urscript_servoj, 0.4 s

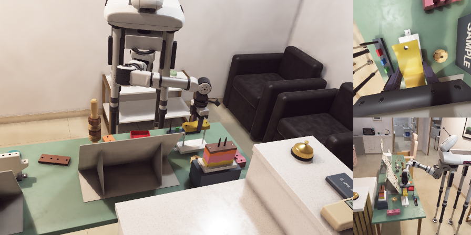R joints 20 106 -87 108 -74 88 -19, 625 274 140, 0 0 -100, 96 28 0, 50. Torso joints 562. Base. Camera 1952 -63 1061, -82 14 -55, 9 99 12
servoj([0.3497, 1.8550, -1.5129, 1.8779, -1.2846, 1.5370, -0.3232])
rq_move(140)
set_torso([0.562])
set_base([0.000, 0.000, 0.0000])

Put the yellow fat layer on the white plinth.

servoj([0.3470, 1.8468, -1.5305, 1.8849, -1.3021, 1.5211, -0.3022])
rq_move(164)
